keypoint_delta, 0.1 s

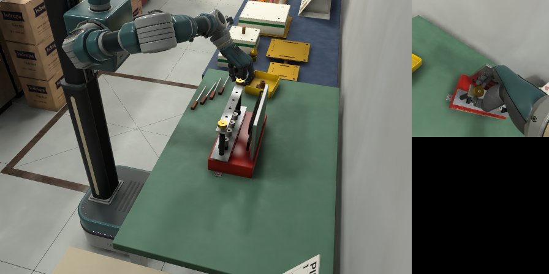R 125 723 1169, 1 100 -1, 89 -1 -46, 30, tips 15 24 124, 24 69 125, 6 69 125, -10 40 66, -22 39 60. Base. Camera 918, 0 65 76, 100 -1 0

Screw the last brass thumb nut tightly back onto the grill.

R501500500508501499491501500t500504500i500495500m500495500r500500500l500500500 B500500500
